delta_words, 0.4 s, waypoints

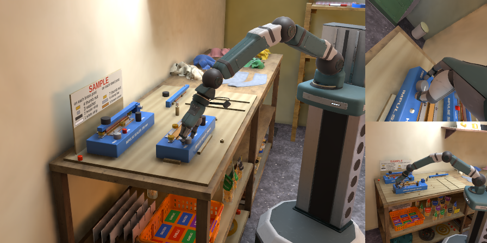R 25 611 1360, -15 96 24, -59 11 -80, 24, tips 15 20 125, 16 74 125, 6 43 73. Base. Camera 701, 0 37 93, 100 -1 0

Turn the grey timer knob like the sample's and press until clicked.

R right 3 down 1 near 3 tipnear 7 cw 12 tipright 3 open 1t500500500i500500500m500500500 B500500500
